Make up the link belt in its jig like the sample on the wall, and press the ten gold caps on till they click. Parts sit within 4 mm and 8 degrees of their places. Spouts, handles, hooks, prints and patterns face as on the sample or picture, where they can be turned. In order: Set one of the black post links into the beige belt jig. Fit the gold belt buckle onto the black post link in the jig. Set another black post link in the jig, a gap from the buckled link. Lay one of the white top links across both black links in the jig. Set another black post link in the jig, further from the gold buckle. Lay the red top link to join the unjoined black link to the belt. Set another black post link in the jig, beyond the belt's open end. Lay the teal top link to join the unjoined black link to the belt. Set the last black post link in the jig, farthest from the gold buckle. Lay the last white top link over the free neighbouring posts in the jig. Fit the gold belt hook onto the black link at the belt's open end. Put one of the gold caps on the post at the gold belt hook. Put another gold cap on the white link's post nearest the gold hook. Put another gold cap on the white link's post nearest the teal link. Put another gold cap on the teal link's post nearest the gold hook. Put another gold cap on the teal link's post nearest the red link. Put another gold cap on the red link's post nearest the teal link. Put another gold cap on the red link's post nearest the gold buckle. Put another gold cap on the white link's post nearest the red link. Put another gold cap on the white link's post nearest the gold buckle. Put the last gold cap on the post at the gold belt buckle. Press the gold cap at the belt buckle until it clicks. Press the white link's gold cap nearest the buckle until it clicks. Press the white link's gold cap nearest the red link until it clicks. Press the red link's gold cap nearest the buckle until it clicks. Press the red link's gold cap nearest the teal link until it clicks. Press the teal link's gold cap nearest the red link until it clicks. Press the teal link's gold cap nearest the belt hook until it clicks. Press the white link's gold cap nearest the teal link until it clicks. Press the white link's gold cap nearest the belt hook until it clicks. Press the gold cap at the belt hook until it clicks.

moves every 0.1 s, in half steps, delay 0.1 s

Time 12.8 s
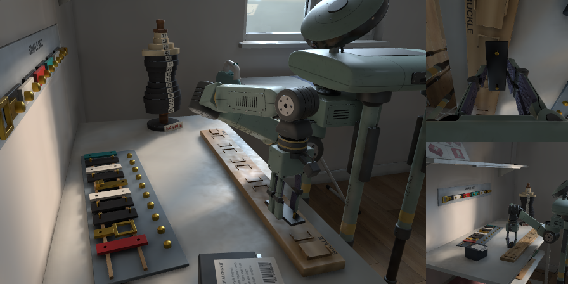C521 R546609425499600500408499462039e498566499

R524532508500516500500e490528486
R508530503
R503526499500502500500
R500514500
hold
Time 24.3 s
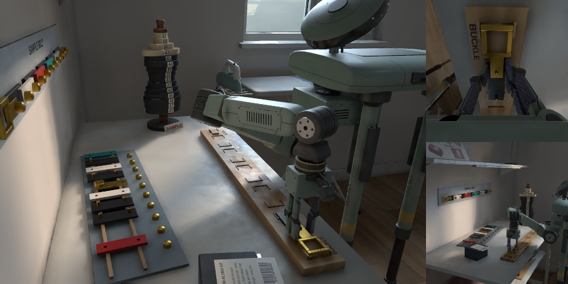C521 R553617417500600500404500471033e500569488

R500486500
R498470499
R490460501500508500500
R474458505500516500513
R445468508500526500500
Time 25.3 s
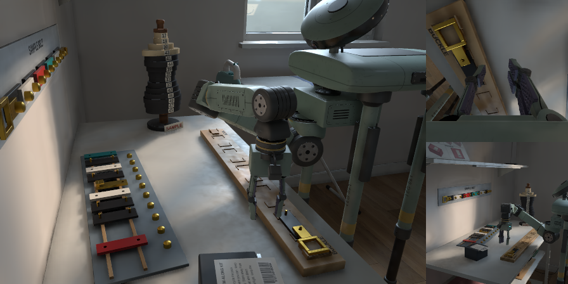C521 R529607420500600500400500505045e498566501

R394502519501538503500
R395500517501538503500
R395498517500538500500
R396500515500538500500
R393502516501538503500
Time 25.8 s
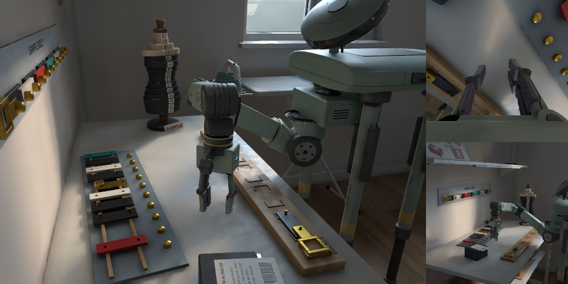C521 R502607425501600500408501539045e496567512

R395500517501538503500
R395500517499538502500
R395500517499538502500
R393500516500538500500
R395500517500538500500
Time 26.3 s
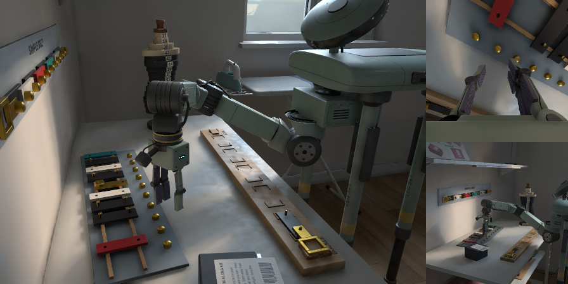C521 R474607429500600500426500568045e495568514

R396506515501536503500
R396512515501538503500
R403520515501538503500
R412524513499536502500
R441524508499526502500
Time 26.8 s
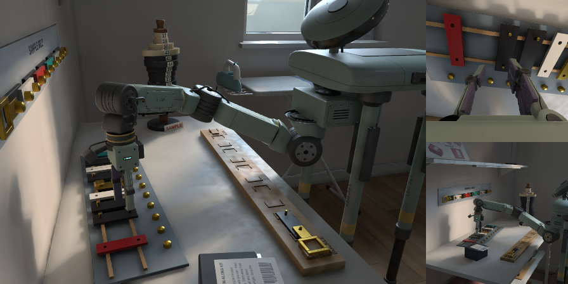C521 R448610433501600500453500588045e494571508

R467522503501516503500
R489512498501508503500
hold
hold
hold
R500516500500498500500
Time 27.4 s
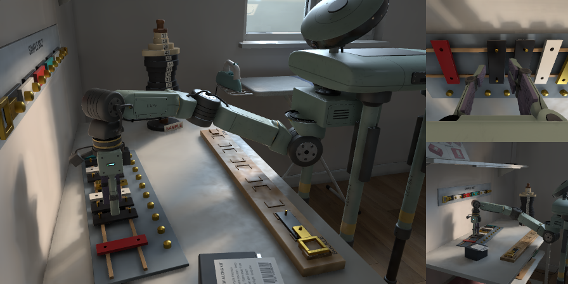C521 R441614434500600500463500593045e493574505

R500532500
R500536500
R501524498
R501512498
hold
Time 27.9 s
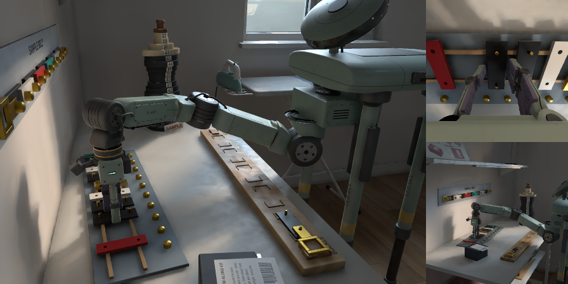C521 R442620434500600500462500593045e492576507

hold
R500500500500500500492
hold
hold
hold
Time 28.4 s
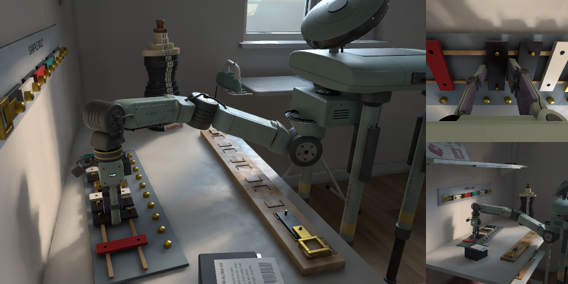C521 R441620434500600500463500593040e492576507

hold
hold
R500480500500500500490
R502458501500498500500
R512444503500492500500
R526446507500484500500
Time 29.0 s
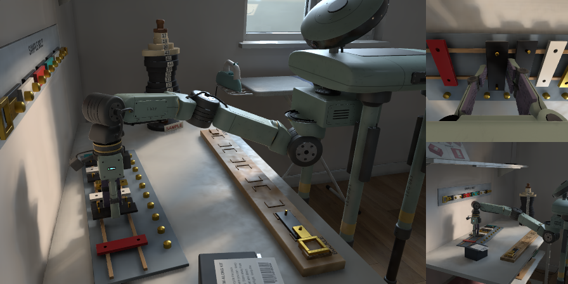C521 R442615434500600500462500592039e492575506

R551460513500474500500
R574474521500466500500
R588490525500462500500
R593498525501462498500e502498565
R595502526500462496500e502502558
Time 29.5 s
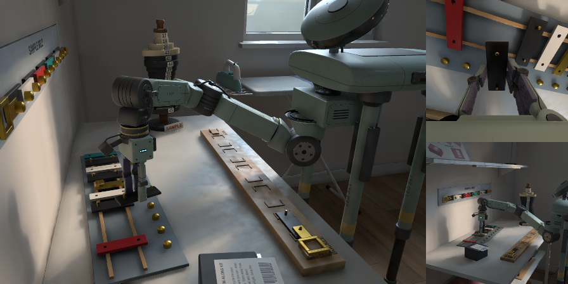C521 R458607439498600500438499579039e494568517

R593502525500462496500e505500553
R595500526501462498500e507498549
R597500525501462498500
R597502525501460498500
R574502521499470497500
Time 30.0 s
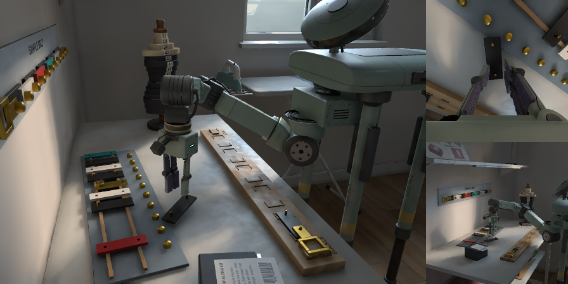C521 R483607445499600500416499554030e496568531

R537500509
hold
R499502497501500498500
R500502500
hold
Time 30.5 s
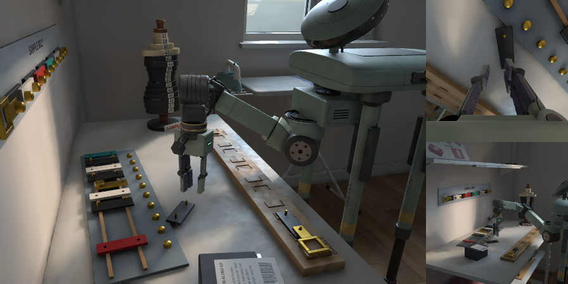C521 R490608447500600500411500545030e496568535

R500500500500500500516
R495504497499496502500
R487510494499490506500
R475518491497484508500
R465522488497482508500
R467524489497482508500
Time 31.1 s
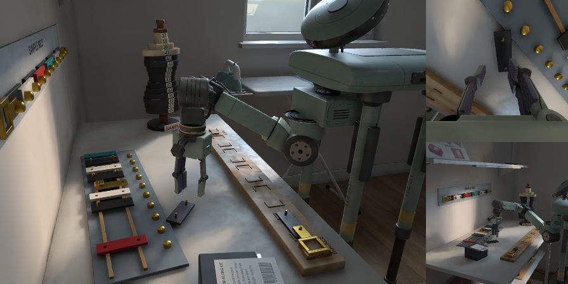C521 R487609446496600499408497539046e496570534

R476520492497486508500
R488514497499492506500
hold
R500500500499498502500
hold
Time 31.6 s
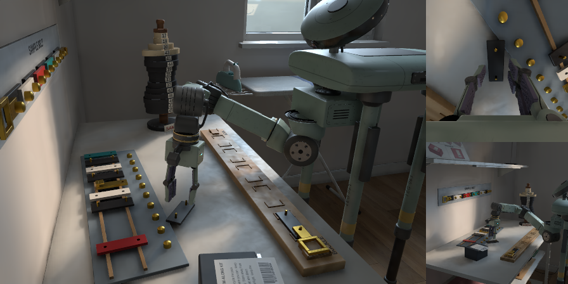C521 R482614444492600497405493530046e494573534

R500500500500500500500
hold
R500518500
R500540500
R500548500
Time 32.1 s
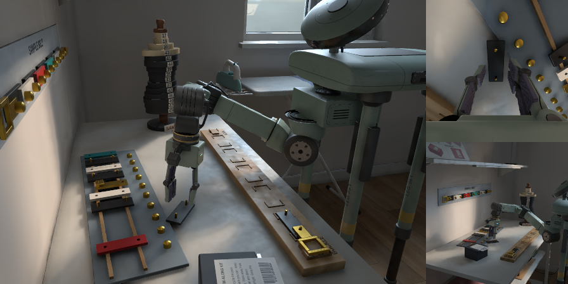C521 R482615444491600497405493530046e494573534

R500540500
R500522500
hold
hold
R500500500500500500492
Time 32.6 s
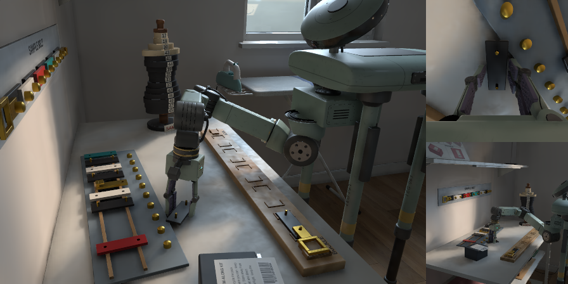C521 R482623444491600496405493530046e493577535

hold
hold
hold
hold
hold
R500476500500500500490
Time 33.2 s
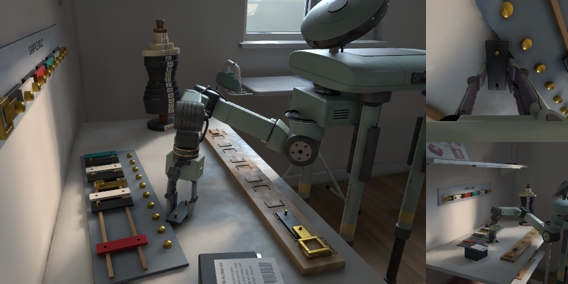C521 R482623444491600496405493530040e493577535

R503450499500498500500
R514434504501494498500
R530434509502488497500
R558452517502482497500
R587470523504476498500
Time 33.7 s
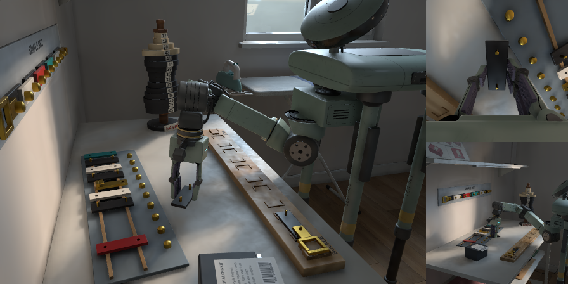C521 R486610446493600497403494524039e495572535

R602490529504472498500
R609498530504472498500
R612502532502472497500
R614502533503472495500e500504507
R610500531503472495500
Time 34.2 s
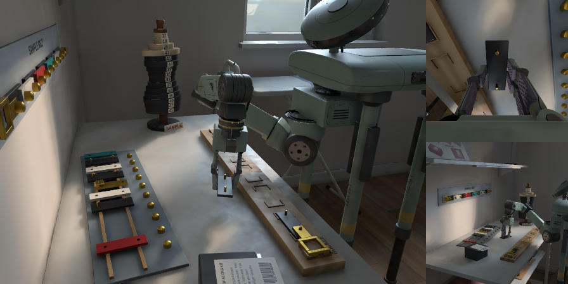C521 R513607453494600497400494500039e498569540

R610502531505470496500
R604510530505472496500
R588520525503474495500
R559528515501480494500
R531532507501488494500
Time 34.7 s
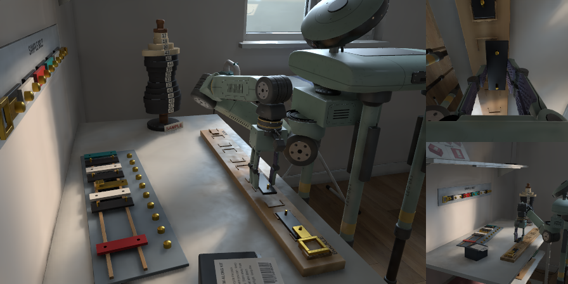C521 R538610460497600499403497476039e497568538

R512532503
R504526500
R502514501501500498500
R500506500
hold
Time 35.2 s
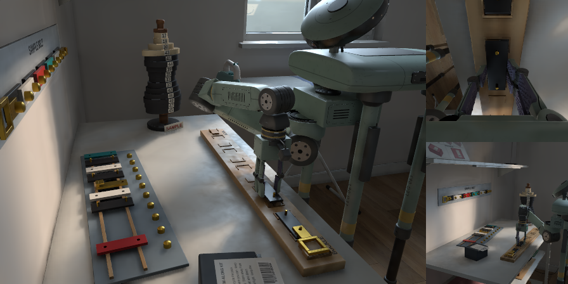C521 R541616461500600500404500472039e496571538

hold
R500502500
R500506500
R500510500
R500510500
R500510500
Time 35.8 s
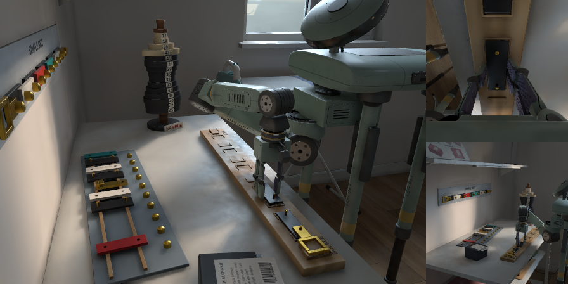C521 R541618461500600500404500472039e495572537

R500508500
hold
hold
R500502500500502500510
R500502500500500500508
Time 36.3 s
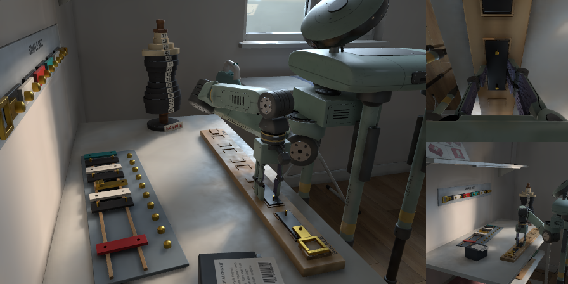C521 R541619461500600500404500472039e495572538

R500502500500500500500
hold
R500490500
R500474500
R494458501500504500500
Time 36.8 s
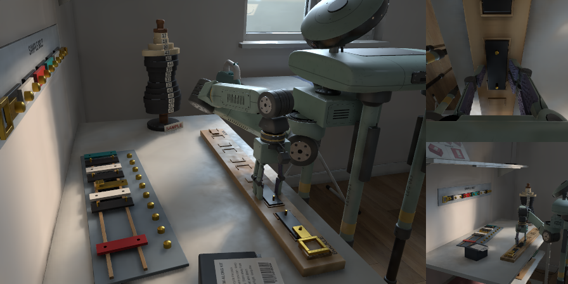C521 R541617461500600500404500473047e495572538

R484450499500510500500
R462458500500520500493
R433472501500530500500
R410486500500536500500
R398496500500538500500
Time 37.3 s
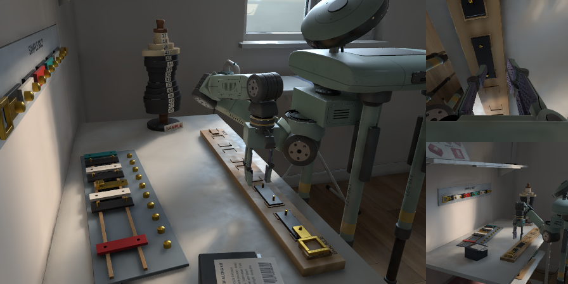C521 R531608461500600500401500489040e498569541

R396500501500538500500
R396500501502538501500
R394500500501538503500
R396502501501538503500
R397502502499538502500
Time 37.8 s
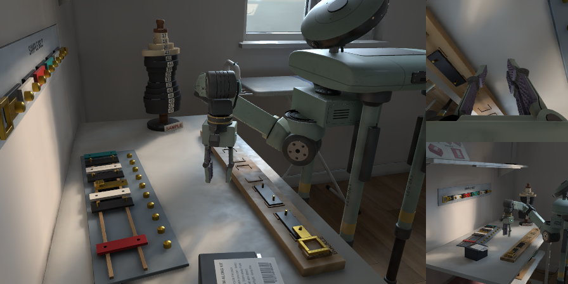C521 R504607461501600500403501523040e500570548

R396500501499538502500e496504495
R397500499501536503500
R395502498501536503500
R392502499501538503500
R397500499499538502500
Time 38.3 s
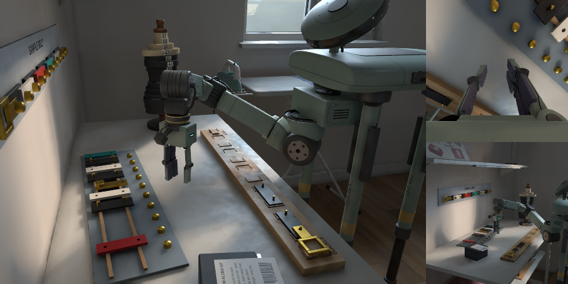C521 R477607461501600500416501554040e499571546

R398500498499538502500
R395500498501538503500
R395504498501538503500
R397508499501538503500
R400516499501538503500
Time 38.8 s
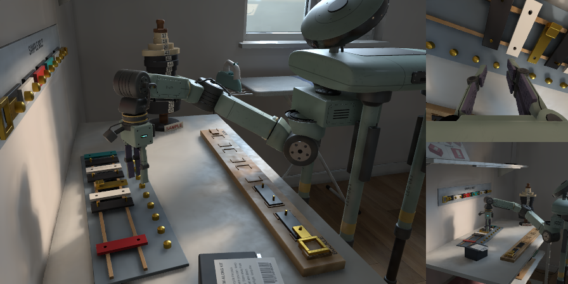C521 R450608461501600500439501579040e496571536

R407522498501538503500
R428524498498532503500
R453524499500522504500
R478518498501512503500
hold
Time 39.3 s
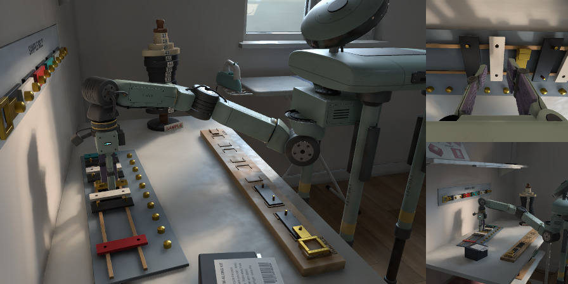C521 R431613462500600500462500593040e492574525

hold
hold
R498500499
hold
hold
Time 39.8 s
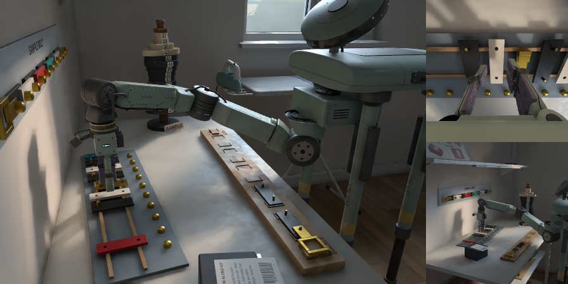C521 R431614461500600500463500593040e492575524

R500516500
R500532500
R500536500
R501524498
R501512498
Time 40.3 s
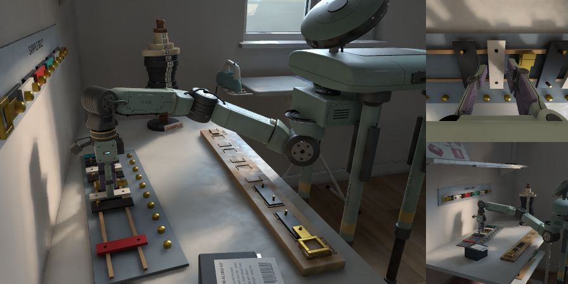C521 R431619461500600500463500593040e491577525

R500504500
hold
R500500500500500500490
hold
hold
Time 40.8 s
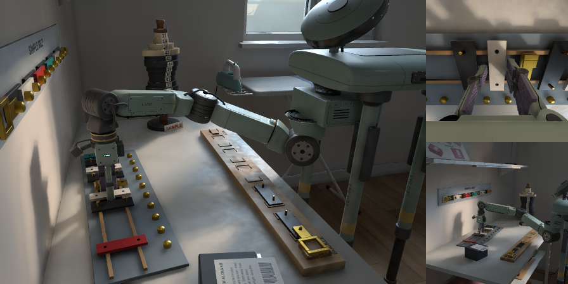C521 R431620461500600500463500593036e491578526

hold
hold
R500500500500500500497
hold
hold
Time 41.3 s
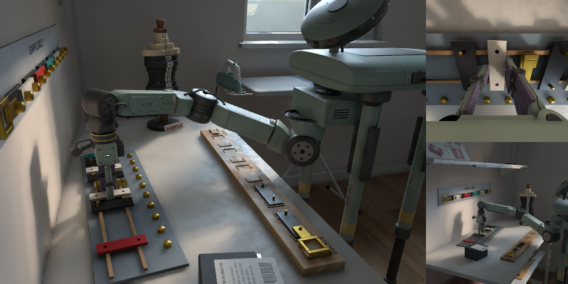C521 R431620461500600500463500593031e491578526

R500480500500500500490
R502460501
R513444499500492500500
R529444495500484500500
R559460489500474500500
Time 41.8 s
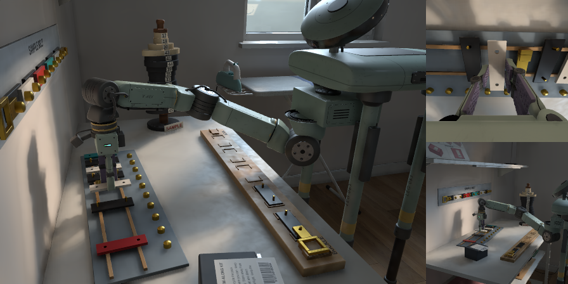C521 R433612461500600500460500592031e492575524

R586476487500466500500
R603490486500462500500
R607496484499462497500
R610502482499462497500
R609502483499462497500
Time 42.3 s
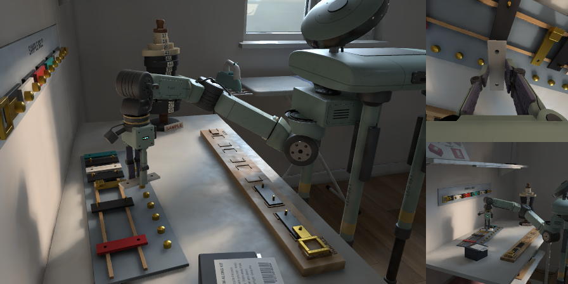C521 R456607457499600500434499575031e496570534

R612500483501462498500e504504519
R608500482501462498500e501504510
R608502482499462497500
R609500483499462497500
R612500483499462497500
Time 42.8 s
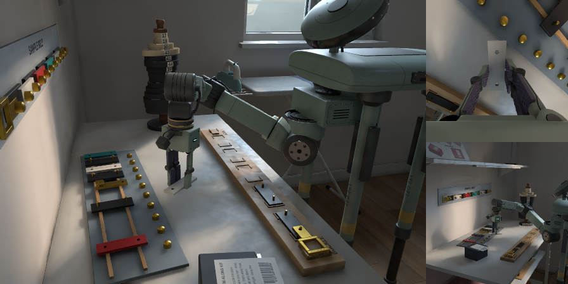C521 R484608453499600500413499549031e497569540

R611500480501462498500
R610500482501462498500
R612500483501462498500
R610500482499462497500
R610500482499462497500
